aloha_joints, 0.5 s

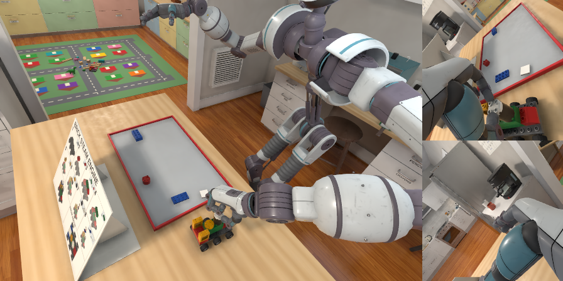R joints 17 59 31 127 -108 51 -91, 626 -412 457, 53 81 -25, 82 -57 -8, 119, tips 21 -14 152, 30 130 154, 6 130 155. L joints 114 89 -111 116 104 -32 -50, 570 413 113, 22 2 -97, -50 86 -9, 12, tips 25 -35 133, 28 -79 136, 9 -55 79. Torso joints 487. Base. Camera 766 741 783, -29 -68 -67, -95 30 10
[1.983, 1.556, -1.944, 2.032, 1.818, -0.558, -0.871, 0.10, 0.025, -0.035, 0.133, 0.028, -0.079, 0.136, 0.009, -0.055, 0.079, 0.289, 1.036, 0.549, 2.217, -1.890, 0.894, -1.582, 1.00, 0.021, -0.014, 0.152, 0.030, 0.130, 0.154, 0.006, 0.130, 0.155, 0.487, 0.000, 0.000, 0.000]

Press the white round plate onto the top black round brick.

[1.982, 1.559, -1.936, 2.036, 1.818, -0.568, -0.870, 0.00, 0.025, -0.037, 0.132, 0.030, -0.076, 0.135, 0.009, -0.055, 0.079, 0.292, 1.039, 0.550, 2.218, -1.889, 0.895, -1.579, 1.00, 0.021, -0.014, 0.152, 0.030, 0.130, 0.154, 0.006, 0.130, 0.155, 0.486, 0.000, 0.000, 0.000]
